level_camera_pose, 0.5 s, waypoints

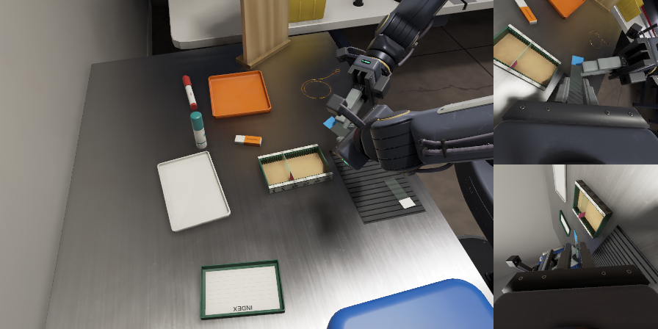R 175 520 561, -56 44 -70, 35 89 28, 16. L 179 521 517, -7 67 74, 70 -49 52, 24. Camera 627, -3 76 65, 100 4 0
R544630390444544430535589528016 L545630379493567574570451552024

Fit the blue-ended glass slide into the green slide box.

R543631389443543430534590528000 L545630379493567574570451552021
